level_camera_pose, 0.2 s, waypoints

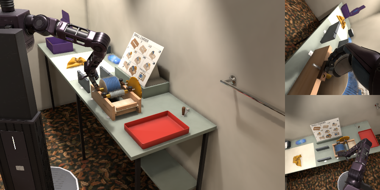R -300 832 1717, 31 94 12, -35 0 93, 21, tips 13 22 104, 21 54 105, 5 57 106, -8 35 49, -18 34 44. Base. Camera 963, 1 47 88, 100 -1 0
R425708679531594512465500593021t500500500i500500500m500500500r500500500l500500500 B500500500

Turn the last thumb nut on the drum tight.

R426708680534594504487500599005t501507498i499497499m500493498r500500499l500500499
